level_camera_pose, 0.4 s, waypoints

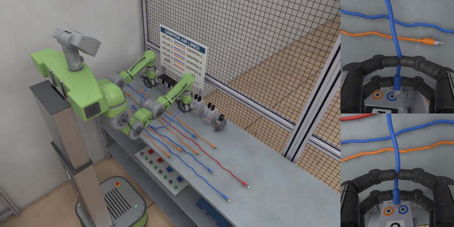R 102 1153 1272, -4 100 -3, -57 0 82, 0, tips 19 -8 129, 18 7 130, -18 10 128, -18 -13 129. L -140 1151 1538, -3 100 -4, -75 0 66, 0, tips 19 8 130, 18 -4 128, -18 -11 128, -18 12 129. Base. Camera 1217, 0 68 73, 100 -1 0
R525788568496600497443500582000t500500500i500500500m500500500r500500500 L465788635497600496425500566000t500500500i500500500m500500500r500500500 B500500500

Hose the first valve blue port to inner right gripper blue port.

R528794571496600497433500575000t500520485i500470474m500472479r500530477 L468794637497600497433500574000t500479483i500528475m500528478r500469477
